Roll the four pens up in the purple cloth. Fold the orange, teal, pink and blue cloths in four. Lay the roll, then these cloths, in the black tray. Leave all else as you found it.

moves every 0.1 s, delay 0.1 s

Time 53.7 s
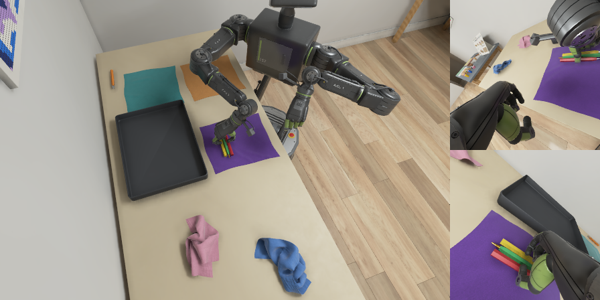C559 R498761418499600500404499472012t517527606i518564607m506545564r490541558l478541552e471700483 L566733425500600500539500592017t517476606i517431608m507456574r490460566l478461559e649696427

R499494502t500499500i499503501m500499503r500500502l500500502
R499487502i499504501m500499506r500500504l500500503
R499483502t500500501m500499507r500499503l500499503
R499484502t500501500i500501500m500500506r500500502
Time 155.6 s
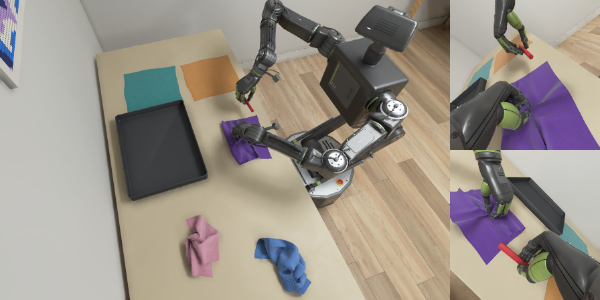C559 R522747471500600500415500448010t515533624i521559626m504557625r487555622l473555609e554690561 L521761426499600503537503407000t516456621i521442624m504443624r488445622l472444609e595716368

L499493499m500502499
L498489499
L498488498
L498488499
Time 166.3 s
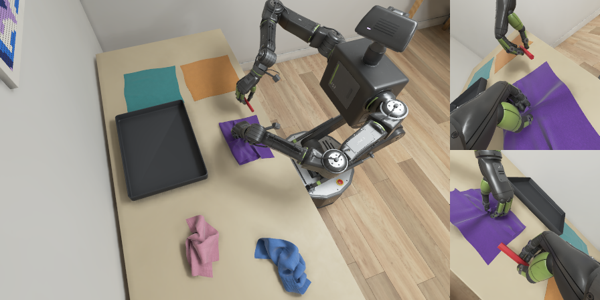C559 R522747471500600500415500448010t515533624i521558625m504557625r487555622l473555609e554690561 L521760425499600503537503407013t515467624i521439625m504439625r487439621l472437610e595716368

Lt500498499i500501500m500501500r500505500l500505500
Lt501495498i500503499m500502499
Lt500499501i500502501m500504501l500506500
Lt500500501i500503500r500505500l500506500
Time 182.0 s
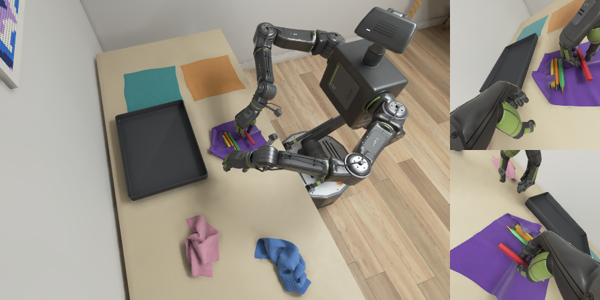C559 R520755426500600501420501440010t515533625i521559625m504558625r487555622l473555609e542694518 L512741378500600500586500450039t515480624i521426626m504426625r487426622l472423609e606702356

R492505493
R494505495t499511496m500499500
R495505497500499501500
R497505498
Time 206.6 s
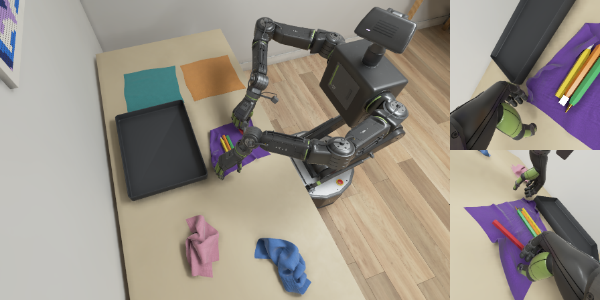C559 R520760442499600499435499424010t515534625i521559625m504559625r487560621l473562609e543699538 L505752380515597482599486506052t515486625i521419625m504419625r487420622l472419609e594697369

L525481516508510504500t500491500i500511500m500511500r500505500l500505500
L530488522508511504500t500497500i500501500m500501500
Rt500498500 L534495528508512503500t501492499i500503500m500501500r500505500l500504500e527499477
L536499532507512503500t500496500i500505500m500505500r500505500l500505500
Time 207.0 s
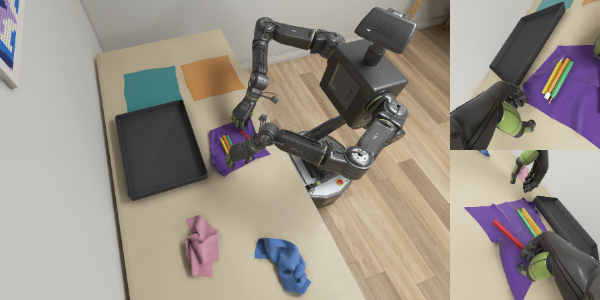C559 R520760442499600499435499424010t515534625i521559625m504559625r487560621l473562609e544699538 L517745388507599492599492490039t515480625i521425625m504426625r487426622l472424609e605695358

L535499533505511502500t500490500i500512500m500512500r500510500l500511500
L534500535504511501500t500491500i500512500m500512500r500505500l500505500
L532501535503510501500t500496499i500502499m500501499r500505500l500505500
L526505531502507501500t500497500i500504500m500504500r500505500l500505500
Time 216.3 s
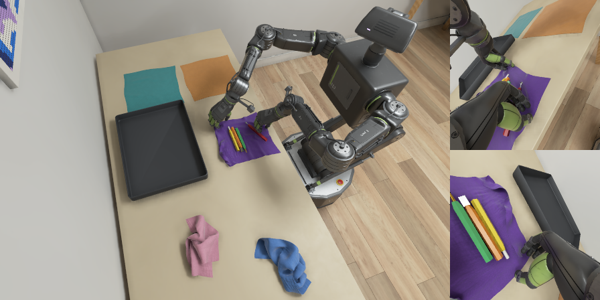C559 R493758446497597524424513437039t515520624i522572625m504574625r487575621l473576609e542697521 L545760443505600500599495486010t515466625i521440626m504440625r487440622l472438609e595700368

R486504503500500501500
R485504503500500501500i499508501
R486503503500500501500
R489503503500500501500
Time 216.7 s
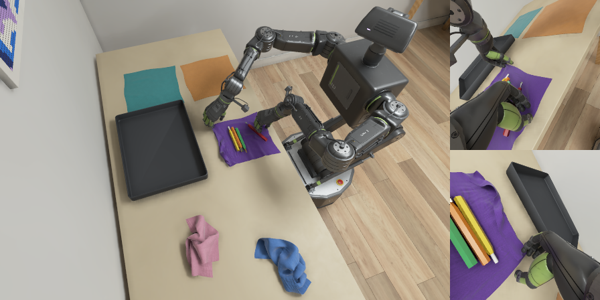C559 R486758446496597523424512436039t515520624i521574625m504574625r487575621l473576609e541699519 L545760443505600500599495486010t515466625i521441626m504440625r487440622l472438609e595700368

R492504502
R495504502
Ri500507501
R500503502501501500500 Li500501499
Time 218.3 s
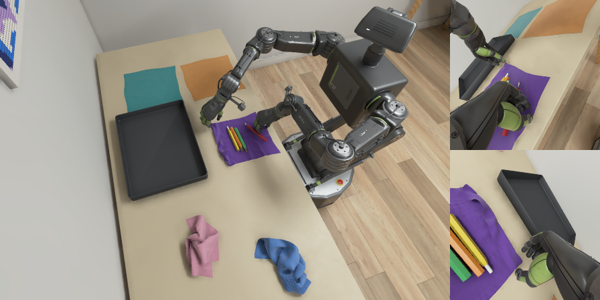C559 R487751439503598520419514443032t515524624i521572626m504570625r487570621l473572609e542696510 L545761443505600500599495486009t515466625i521441625m504441625r487440622l472438609e595700368

R517498468496510493500t500504500i500494500m500495500r500495500l500495500
R517502469496510493500t500504500i500494500m500495500r500495500l500495500 Li500498501
R517507473496509494500t500504500i500494500m500495500r500495500l500495500e506504474
R514510478497507496500t500504500m500495500r500495500l500495500
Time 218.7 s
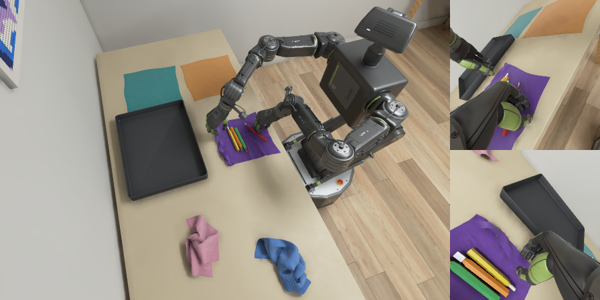C559 R493750427515598513414519453021t515528624i521564626m504564625r487564622l473567609e544697500 L545761443505600500599495486009t515466625i521441625m504441625r487440622l472438609e595700368

R509512487t500504500
R505514495t500501500i500498500m500499500 Li501498501
R502512500t500506499i500496499m500499500
R501509501t500502500i500500499
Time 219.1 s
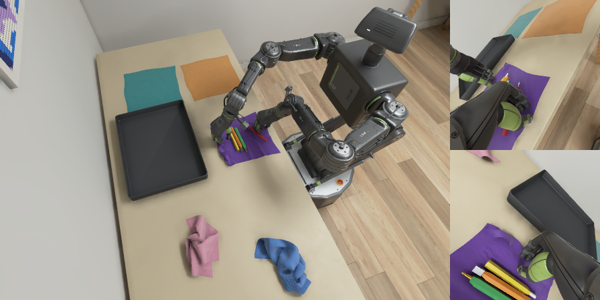C559 R497756420519598510412521458012t515532624i521559626m504560625r487560622l473562609e546699495 L545761443505600500599495486010t515466625i521441625m504440625r487440622l472438609e595701368

R500506501i500501500
R500504500
Rm500501500 Li500497500
hold
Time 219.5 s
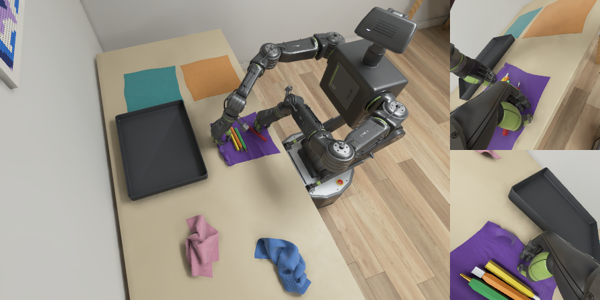C559 R497759419518598509412521458008t515534624i521556625m504558625r487560621l473562609e546701494 L545760443505600500599495486010t515466625i522441626m504440625r487440622l472438609e595701368

Ri501504501m500502501
Ri501505501
Rm501502502
Ri501506502m501503501 Li499499501
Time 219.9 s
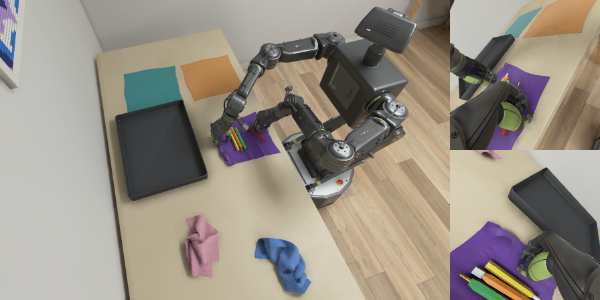C559 R497759419518598509412521458008t515534624i521557624m504558625r487560621l473562609e546701494 L545761443505600500599495486010t515466625i521440625m504440625r487440622l472438609e595701368

hold
R498502500i500506502
R495502498m499503501
R492503497499500500500i500506502
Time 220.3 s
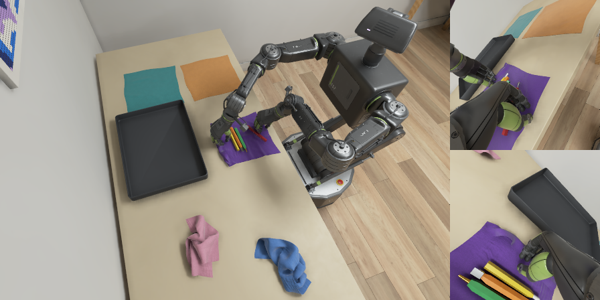C559 R496759419518598509412521458009t515534624i521558625m505559625r487560621l473562609e546701494 L545760443505600500599495486010t515466625i520441626m504440625r487440622l472438609e595701368

R490503496499500501500
R488503496i500507502m500503502 Li501499500
R488503495500500502500 Li501499500
R488503495499500503500i501509502
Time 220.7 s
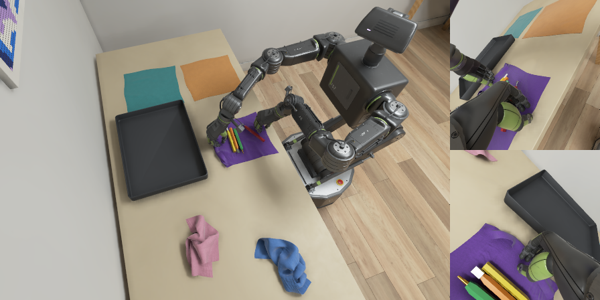C559 R492759417517598508411519458009t515534624i521557625m504559625r487559621l473562609e548703489 L545760443505600500599495486010t515466625i521440626m504440625r487440622l472438609e595701368

R488503495498500503500
R488503496498500503500i501509502
R488504496499500504500 Li500501500
R488504496498500505500
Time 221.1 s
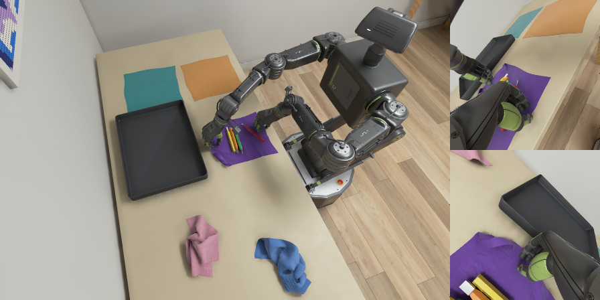C559 R486759415513599506411514457009t515534624i521558625m504558625r487559621l473562609e550705483 L545760443505600500599495486011t515466625i521439626m504440625r487440622l472438609e595701368

R489504496498500505500m499504502
R491500498498500505500i500509503m499505502
R495495499498500504500 Li500502499
R497493500
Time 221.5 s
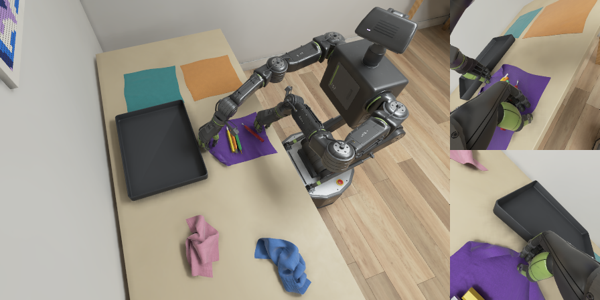C559 R482758413505600503410506457013t515534624i521562627m503561626r487559621l473562609e552706479 L545760443505600500599495486010t515466625i521440626m504440625r487440622l472438609e595701368

R499492500499500502500i500502500m500501500
R501494500i500495498
Ri500493498m501497499
R501498502
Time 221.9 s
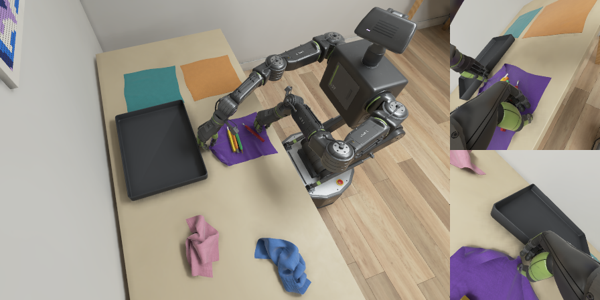C559 R481756412503600502410504457013t515534624i521563626m504562626r487559621l473562609e551705481 L545761443505600500599495486010t515466625i521441625m504440625r487440622l472438609e595701368

Ri500497499
Rm500499499r500501500 Li500500501m500500501
R502495502
R503490503501499499500t500499500i500501500m500501500r500502500l500501500
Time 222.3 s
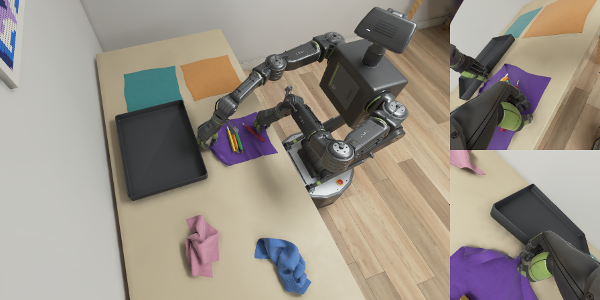C559 R481756413503600502410504457011t515534624i521559625m504560625r487560621l473562609e551705481 L545761443505600500599495486009t515466625i521441625m504441625r487440622l472438609e595701368

R505486507502497498500m500501500
R507485510503496498500t500497500i500503500m500503500r500503500l500503500 Li500499500
R509487517505495498500e491486518
R512491522507493498500t500496500i500504500m500504500r500504500l500504500
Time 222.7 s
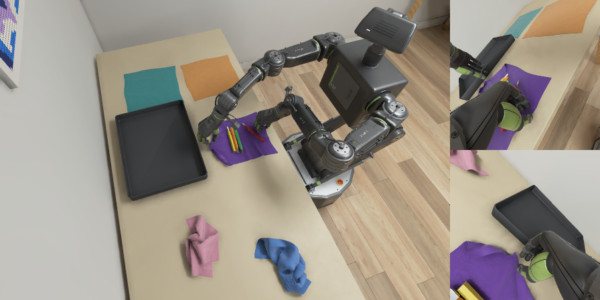C559 R483751416505600506412508453014t515532624i521561625m504561625r487562621l473564609e550702484 L545760443505600500599495486009t515466625i521441626m504441626r487440622l472438609e595700368

R513494528508491499500
R514496531508490499500t500495500i500504500m500504500r500504500l500504500
R514496532508490499500i500503500m500503500 Li500499500
R514497531508491499500t500496500i500504500m500504500r500503500l500504500
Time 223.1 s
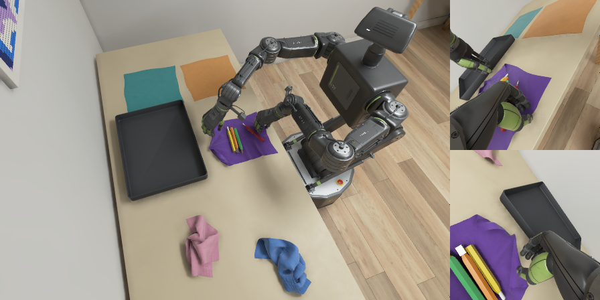C559 R489749430505598520420516442024t515527624i521566625m504566625r487567622l473569609e544695502 L545760443505600500599495486009t515466625i521441625m504441626r487440622l472438609e595700368

R514498529506493499500 Lm500499500
R514500526503496499500t500498500i500502500m500502500r500502500
R513504521
R511508515e498499516 Lm500499500
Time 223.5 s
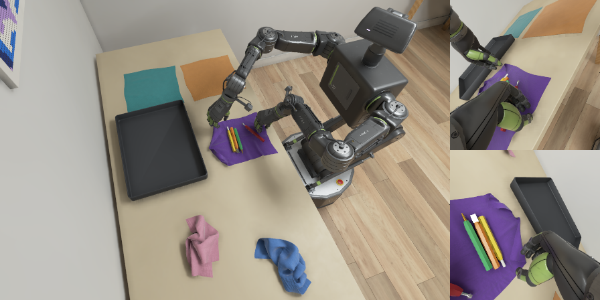C559 R494749440504596526424520438029t515525624i521569625m504569625r487569622l473571609e542694512 L545761443505600500599495486010t515466625i521441625m504441625r487440622l472438609e595701368

R508509509
R506507506
hold
Lm500501500
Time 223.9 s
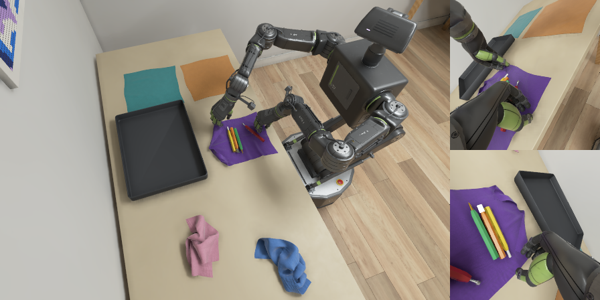C559 R497753444505596526424520438030t515524624i521569625m504569625r487570622l473571609e542694518 L545761443505600500599495486010t515466625i521441625m504440625r487440622l472438609e595700368

hold
hold
R501501499 Li501498500
R501503498 L501501500m500499500
R501505497
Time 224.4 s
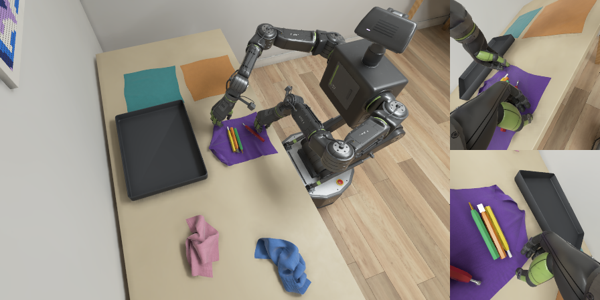C559 R497753444505596526424521438030t515524624i521569625m504569625r487570622l473571609e542694518 L545761443505600500599495486009t515466625i521441625m504441625r487440622l472438609e595701368

R502506497 L501501500
R502506498 Li500499501
R501506499
R501505499 Lm500499501
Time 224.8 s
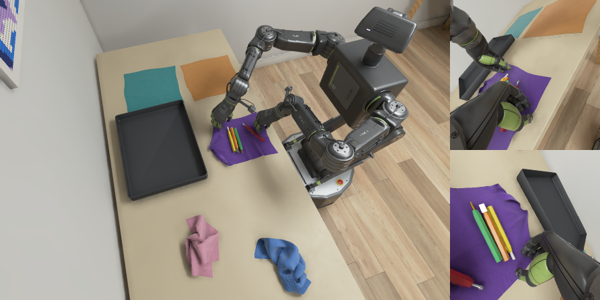C559 R497756443505596526424521438030t515524624i521569625m504569625r487570622l473571609e542695517 L545761443505600500599495486010t515466625i521441625m504441625r487440622l472438609e595701368

R501504500
R501503500 Li499498501
R501502500
hold
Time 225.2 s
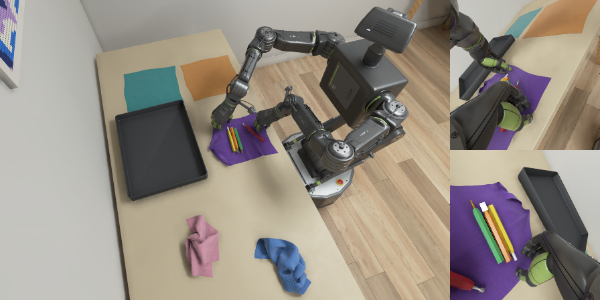C559 R497758442504596526424520438029t515524624i521569625m504569625r487570622l473571609e542697517 L545761443505600500599495486010t515466625i521441625m504441625r487440622l472438609e595701368

L501502500
R501501501
Ri500501501
Li501497501
Ri500502501
R500501501
R498502501
R494502501
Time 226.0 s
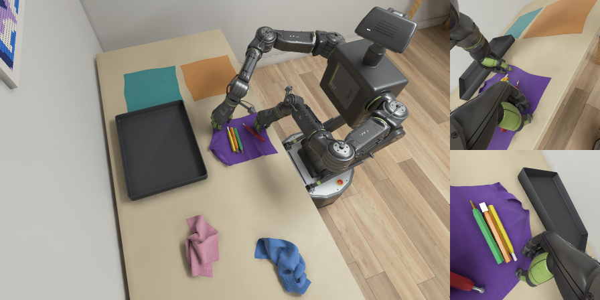C559 R497758442504597526424520438029t515524624i521567625m504569625r487570622l473571609e542697517 L545760443504600500599496486010t515466625i521441626m504441625r487440622l472438609e595701368

R490501502
R487501502i500504500
R486502502i500505500 Li500497500
R485501501
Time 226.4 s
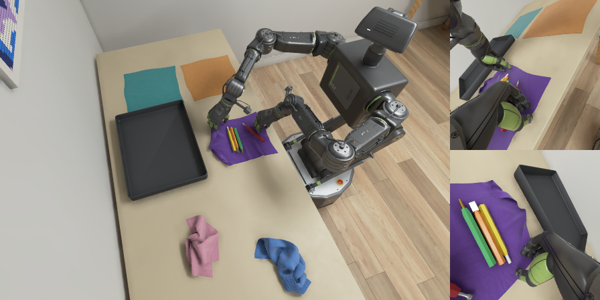C559 R492758443505596526424520438028t515524624i521567625m504569625r487570622l473571609e542698515 L545760443504600500599496486010t515466625i521441626m504441625r487440622l472438609e595701368

R485501502501500500500i501506501
R485501502i501506501 Lm500500499
R485501502i500506501
R485502502
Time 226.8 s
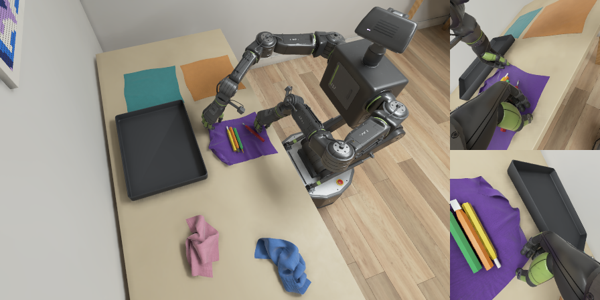C559 R486758443505596527425521438029t515524624i522568625m504569625r487570622l473571609e542700512 L545761443504600500599496486010t515466625i521440625m504441625r487440622l472438609e595701368

R486502502499500501500i500506502 Lm500500501
R486502502498500503500i500507502
R485503503498500504500
R485504503498500505500 Li500499501
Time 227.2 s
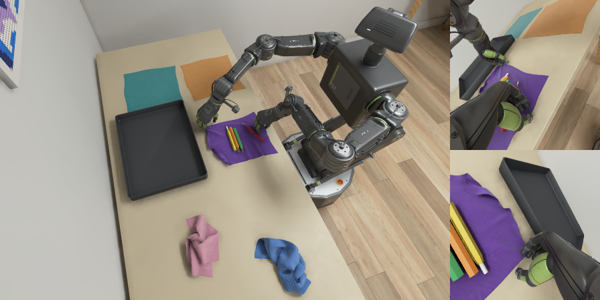C559 R479758444502597524424517437029t515524624i521569625m504569625r487570622l473571609e542701509 L545761443504600500599496486010t515466625i521440625m504441625r487440622l472438609e595701368

R486504503497500505500i500507501e500500502
R486504504496500505500e499501504 Li500500501
R487502506495501505500i500509501
R490500506494501505500i500507501
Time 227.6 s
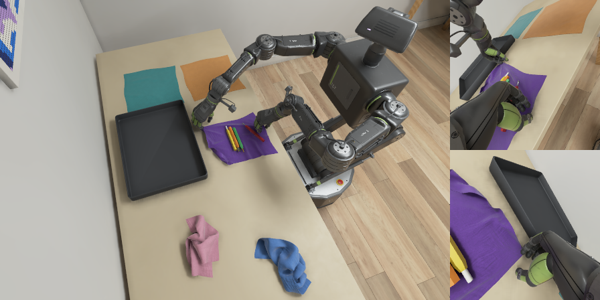C559 R473758444495598519423508436030t515524624i521569625m504569625r487570622l473571609e542702510 L545760443504600500599496486010t515466625i521440626m504441625r487440622l472438609e595701368

R494494506495500503500
R498488503496500501500
R501486501i500497500
R502489501498500500500i500495499
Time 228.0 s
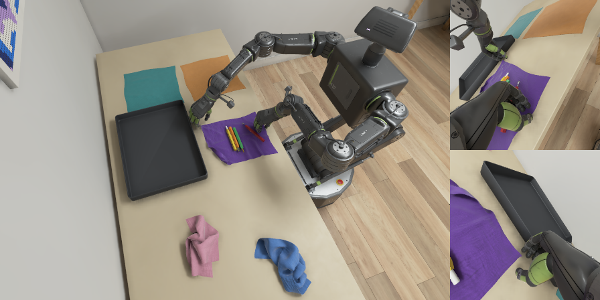C559 R470756446491599512423501436033t515524624i521575626m504569625r487570622l473571609e541702515 L544760443504600500599496486009t515466625i521441626m504441625r487440622l472438609e595700368

R501494501i500494499
R500497500
Li501499500
hold
